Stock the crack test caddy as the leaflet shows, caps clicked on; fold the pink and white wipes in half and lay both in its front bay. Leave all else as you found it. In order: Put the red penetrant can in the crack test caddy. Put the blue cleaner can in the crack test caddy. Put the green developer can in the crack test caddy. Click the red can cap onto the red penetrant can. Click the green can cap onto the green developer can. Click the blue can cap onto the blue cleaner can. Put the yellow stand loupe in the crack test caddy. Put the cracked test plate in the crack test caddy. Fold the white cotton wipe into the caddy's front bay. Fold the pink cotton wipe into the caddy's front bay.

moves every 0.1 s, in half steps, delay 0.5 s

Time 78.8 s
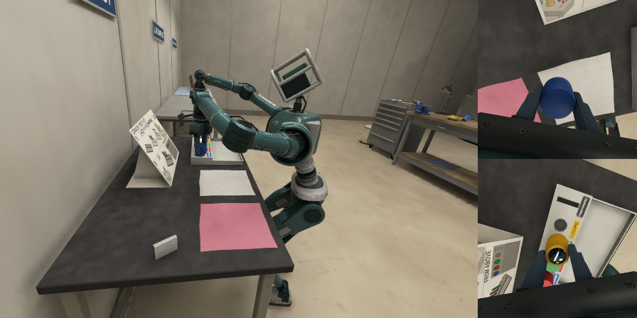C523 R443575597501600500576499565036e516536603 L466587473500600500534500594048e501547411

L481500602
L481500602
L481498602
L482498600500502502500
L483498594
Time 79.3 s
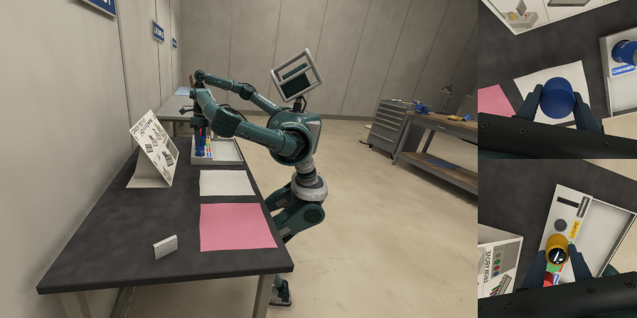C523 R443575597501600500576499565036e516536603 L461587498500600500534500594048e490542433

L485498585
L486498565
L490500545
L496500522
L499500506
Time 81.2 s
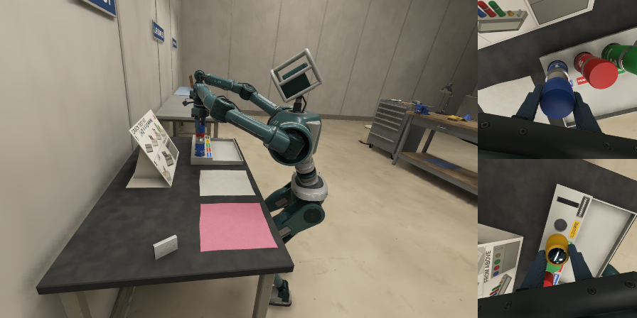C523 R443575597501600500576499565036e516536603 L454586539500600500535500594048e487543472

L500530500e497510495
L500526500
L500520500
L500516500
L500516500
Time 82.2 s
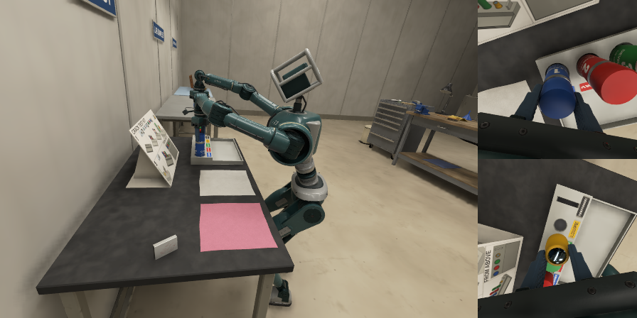C523 R443574597501600500576499565036e515536603 L454598539500600500535500594050e485547471

L500470500
L500478500
hold
hold
L500506500
L500512500
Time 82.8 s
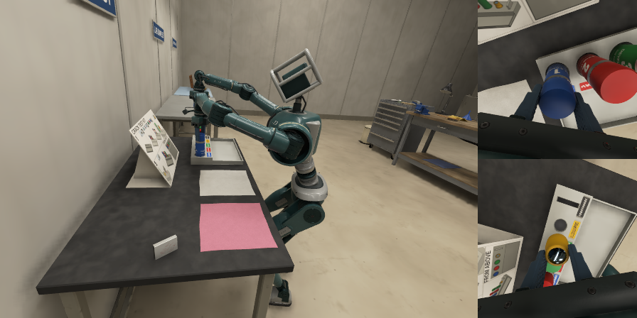C523 R443575598501600500576499565036e515537603 L454596539501600500535500594051e485546471

L500514500
L500512500500500500514
L500508500
hold
hold
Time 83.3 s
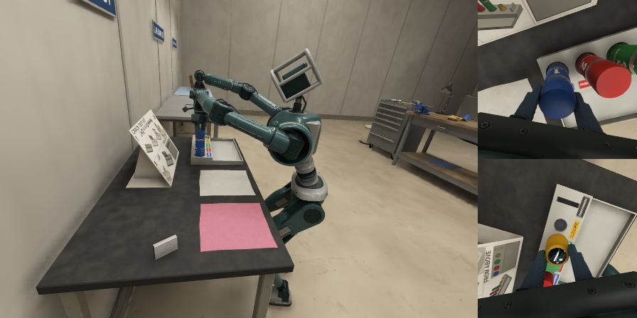C523 R443575597501600500576499565036e515537603 L454595539501600500535500594051e485546471

hold
hold
R500512500 L500482500
R500528500 L500462498500498500493
R502550502 L496444487500490502500
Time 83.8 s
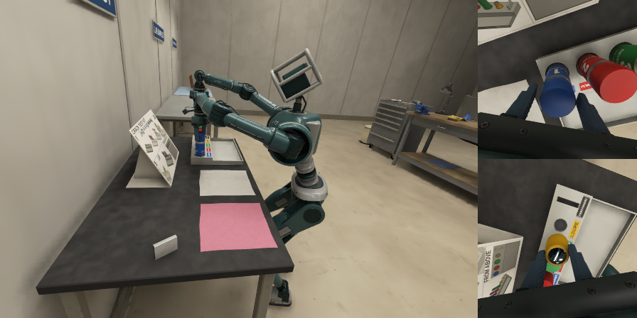C523 R443575597501600500576499565036e515537603 L454597539501600500535500594065e485547471

R502566502 L491442474500482500495
R502578502 L486460457500472500500
R502586502498502502500 L483486446500466500500
R502582502 L482502442500464500500
R502572502 L482506442500462500500
R502554500 L482512442500462500500
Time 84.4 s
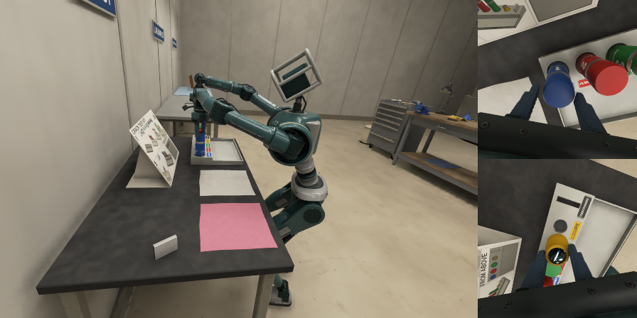C523 R443583598501600501576499565036e516540608 L454588537500600500530500595054e486542470

R502536500 L482516442500462500500e500500453
R500516502 L484518442498462500500e504498456
L484516442498462500500
L482518442500462500500
L482520442500462500500
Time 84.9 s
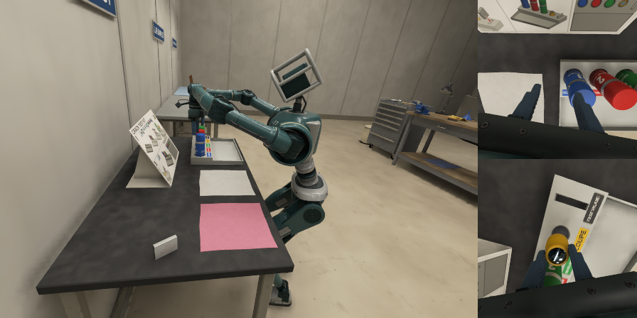C523 R444604598500600500577500564036e517548614 L449586523500600500498500600054e486542456

L482520442500462500500
L482520444500462500500
L482520442500462500500
L482520442500462500500
L482518442500462500500
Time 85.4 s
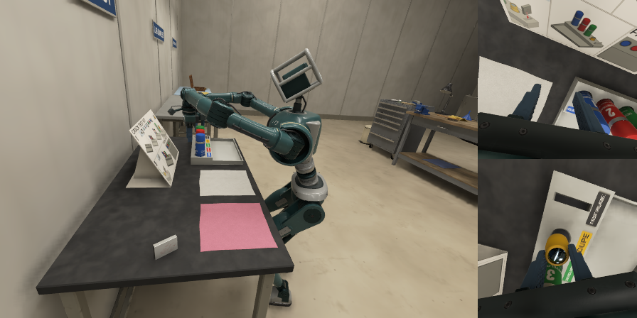C523 R444607598500600500577500564036e517549615 L444591507500600500463500593054e487543444

L484518442498464500500
L484520442498464500500e509504471
L482520444500462500500e511504472
L481518446500464500500e509506475
L485516448500468500500
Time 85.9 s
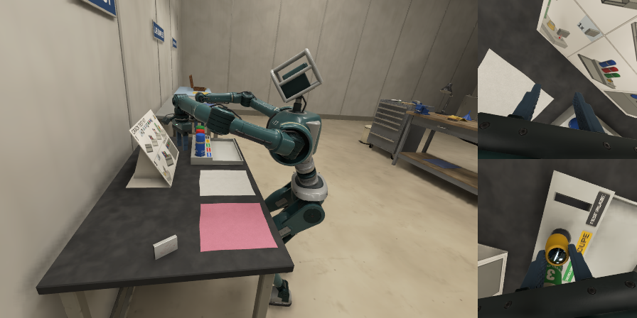C523 R444607598500600500577500564036e517549615 L439596491500600501432499573054e489546434

L489512459500474500500
L493508472500482500500
L496504489
L498502498500498500500
hold
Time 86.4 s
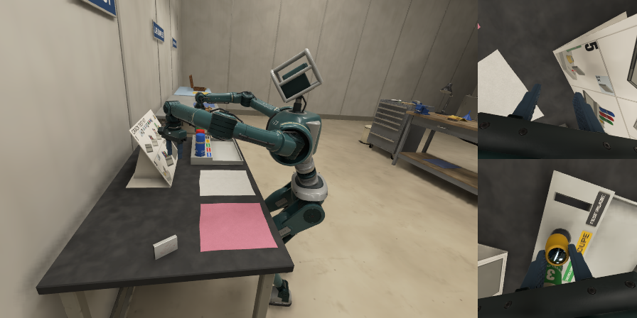C523 R444607598500600500577500564036e517549615 L434601476500600500411500546054e491547426

L500500500
R502502500
R504512501
R506522501502500500500
R506528503
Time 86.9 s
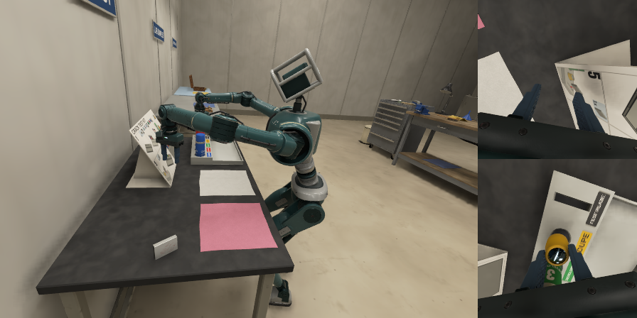C523 R444607598500600500577500564036e517549615 L433603471500600501407500536054e492548424

R506528503
R504526503
R502526500e500506502
R500526500e498506500
R500522500e498506500
R500514500
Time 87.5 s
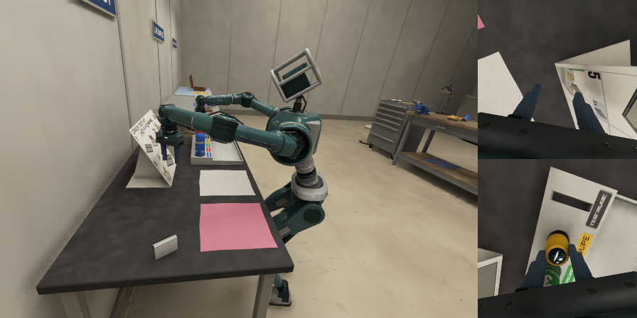C523 R445613599500600501577500564036e518551617 L433603471500600500407500536054e492548424

hold
hold
R500504500500500500514
hold
hold
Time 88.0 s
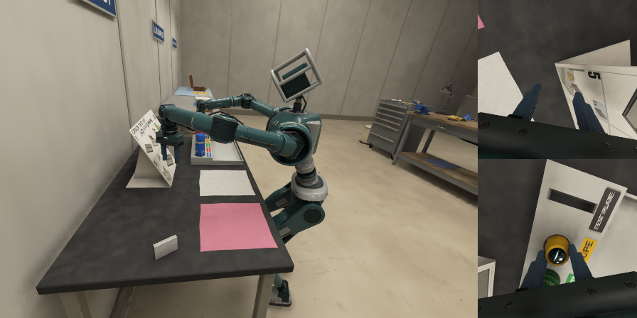C523 R445618599500600501577500564036e518552617 L433603471500600500407500536054e492548424

hold
hold
hold
R500484500
R500466500500500500488
R499444504
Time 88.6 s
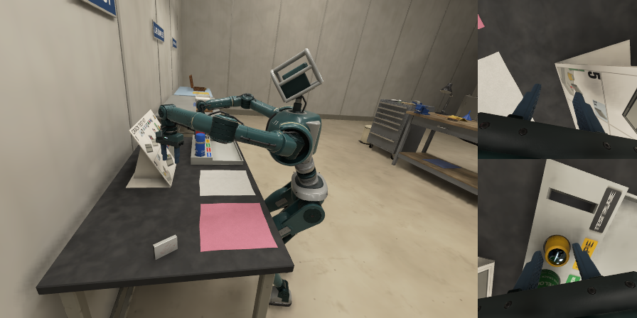C523 R445619599500600501577500564050e518553617 L433603471500600500407500536054e492548424

R499430508500498500500
R499416516500494500500
R498410522500492500500
R498412524500492500500
R498422522500492500500
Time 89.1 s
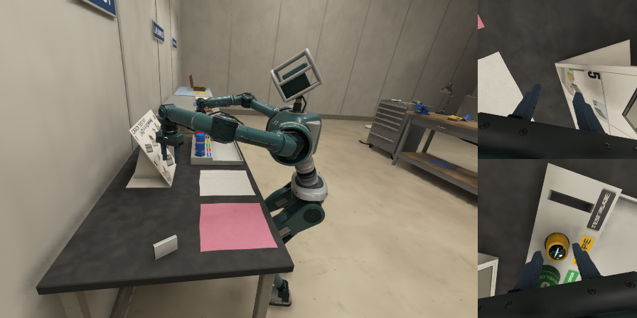C523 R445612599500600501577500564040e518550616 L433603471500600500407500536054e492548424

R499442518500492498500
R500460512
R499480506500498500500
hold
hold
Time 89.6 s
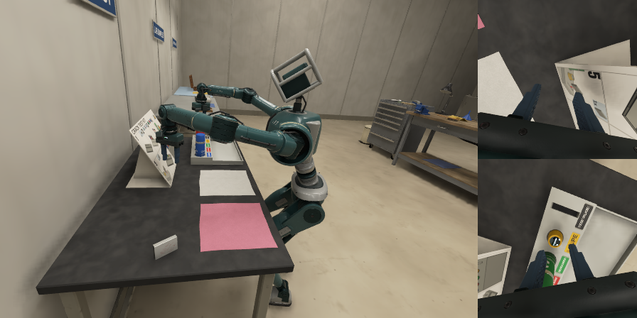C523 R445589605499600500573500569038e519542614 L433603471500600500407500536054e492548424

hold
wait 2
B500501504
B500502510
B500502518
B501503526
